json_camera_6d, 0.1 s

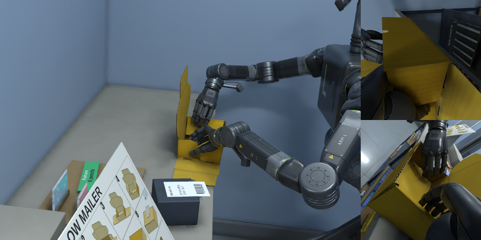R 88 17 1694, -32 92 21, -11 19 -98, 57, tips 15 13 124, 21 86 125, 4 85 125, -12 83 122, -27 83 111. L 44 107 1513, -81 44 39, -25 33 -91, 0, tips 16 -40 124, 21 -55 125, 5 -51 125, -12 -48 120, -27 -49 109. Base. Camera 1502, 8 -93 -37
{"right": {"position": [0.088, 0.017, 1.694], "rotation": [0.941, 0.336, -0.041, -0.108, 0.186, -0.977], "gripper": 0.057, "thumb": [0.015, 0.013, 0.124], "index": [0.021, 0.086, 0.125], "middle": [0.004, 0.085, 0.125], "ring": [-0.012, 0.083, 0.122], "little": [-0.027, 0.083, 0.111]}, "left": {"position": [0.044, 0.107, 1.513], "rotation": [0.532, 0.832, 0.159, -0.252, 0.334, -0.908], "gripper": 0.000, "thumb": [0.016, -0.040, 0.124], "index": [0.021, -0.055, 0.125], "middle": [0.005, -0.051, 0.125], "ring": [-0.012, -0.048, 0.120], "little": [-0.027, -0.049, 0.109]}, "base": [0.000, 0.000, 0.000]}

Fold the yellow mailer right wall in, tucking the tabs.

{"right": {"position": [0.076, 0.031, 1.709], "rotation": [0.891, 0.453, 0.026, -0.106, 0.265, -0.958], "gripper": 0.048, "thumb": [0.015, 0.020, 0.124], "index": [0.021, 0.080, 0.125], "middle": [0.004, 0.083, 0.125], "ring": [-0.012, 0.079, 0.122], "little": [-0.028, 0.081, 0.109]}, "left": {"position": [0.045, 0.109, 1.515], "rotation": [0.538, 0.828, 0.156, -0.255, 0.337, -0.906], "gripper": 0.000, "thumb": [0.018, -0.055, 0.118], "index": [0.020, -0.045, 0.121], "middle": [0.005, -0.047, 0.123], "ring": [-0.012, -0.046, 0.120], "little": [-0.027, -0.050, 0.110]}, "base": [0.000, 0.000, 0.000]}
